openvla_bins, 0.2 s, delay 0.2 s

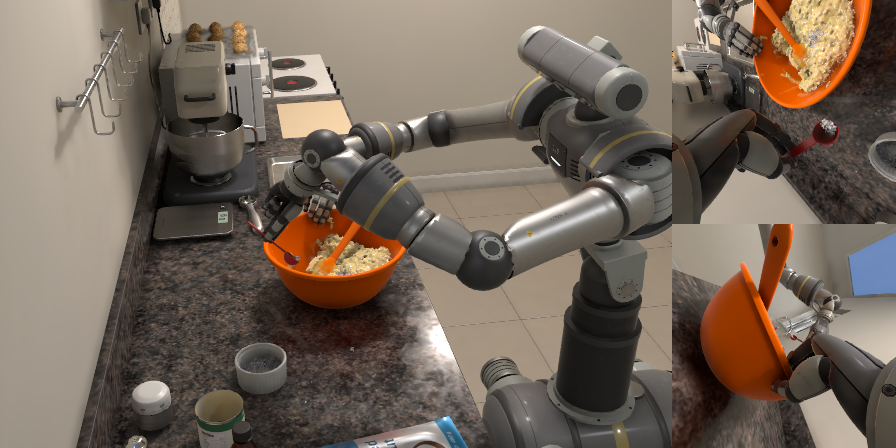R -35 -10 1637, -34 92 -20, 19 -14 -97, 0, tips 13 30 104, 17 41 105, 4 43 105, -11 47 102, -24 39 91. L -118 20 1331, -59 80 7, 3 11 -99, 7, tips 13 -29 105, 20 -48 106, 6 -49 105, -8 -36 47, -18 -35 43. Camera 1769, -3 -89 -46

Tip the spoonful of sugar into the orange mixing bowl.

128 128 128 128 128 128 0 128 128 128 128 128 128 128 128 128 128 128 128 128 128 128 144 113 153 111 142 144 0 128 128 128 128 128 128 128 128 128 128 128 128 128 128 128
